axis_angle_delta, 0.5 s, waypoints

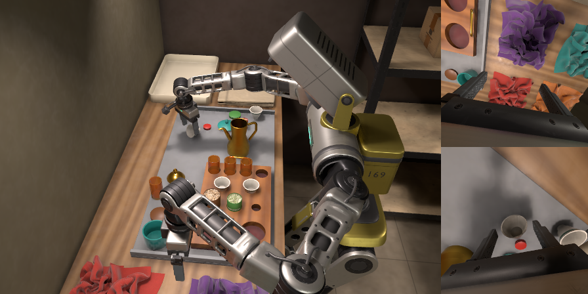R 537 -413 60, -10 -10 -99, 72 -70 0, 74. L 420 340 252, 0 0 -100, 0 100 0, 110. Base. Camera 274 881 1063, 8 -76 -65, -99 -10 0

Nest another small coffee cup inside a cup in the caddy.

right position: 0.0 0.0 -2.2; rotation: 0.03 0.78 -0.62 0.4; gripper: 5.0
left position: 0.0 0.0 0.0; rotation: 0.17 -0.97 -0.16 0.1
base: 0.0 0.0 0.0
